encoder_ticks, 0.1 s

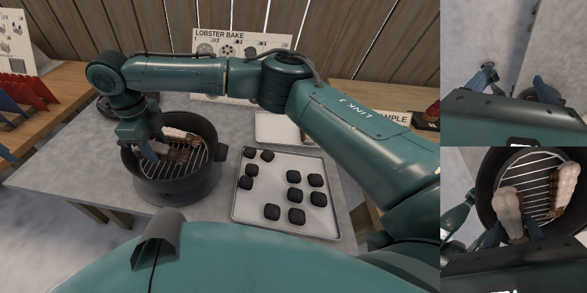R joints 87 -3 -87 73 87 -100 9, 441 62 161, -6 -14 -99, 92 -40 0, 47. L joints 84 76 -76 107 -89 98 -85, 412 388 207, 1 0 -100, 90 -44 1, 88. Torso joints 320. Base. Camera 105 -18 525, 64 -16 -75, -25 -97 0
3035,2019,1055,2878,3043,907,2153,47,3004,2910,1187,3267,1034,3161,1085,88,320,0,0,2048

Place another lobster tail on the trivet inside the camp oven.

3000,2019,1036,2873,3016,938,2163,44,3004,2911,1187,3267,1034,3160,1084,88,320,0,0,2048
